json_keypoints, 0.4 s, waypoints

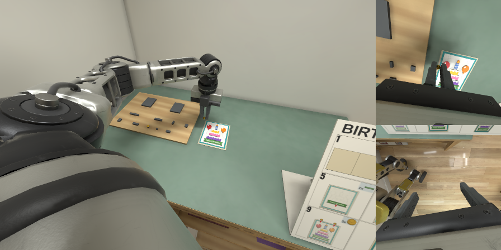R 319 -271 1037, 0 0 -100, 71 -71 0, 100. L 473 392 903, -1 0 -100, 52 -85 0, 11. Base. Head 49 44. Camera 94 62 1324, 47 55 -69, 75 -66 0
{"right": {"points": [318.5, -270.7, 1157.1, 276.6, -228.2, 1037.0, 361.3, -312.8, 1037.2]}, "left": {"points": [473.6, 392.3, 1023.2, 480.7, 379.0, 903.2, 464.8, 405.1, 903.3]}, "base": [0.0, 0.0, 0.000], "head": [0.855, 0.763]}

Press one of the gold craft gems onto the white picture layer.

{"right": {"points": [318.4, -270.8, 1157.1, 276.5, -228.3, 1037.0, 361.2, -312.9, 1037.2]}, "left": {"points": [500.7, 374.8, 997.1, 507.5, 363.5, 877.1, 493.6, 386.4, 877.1]}, "base": [-0.1, 0.0, 0.000], "head": [0.853, 0.762]}
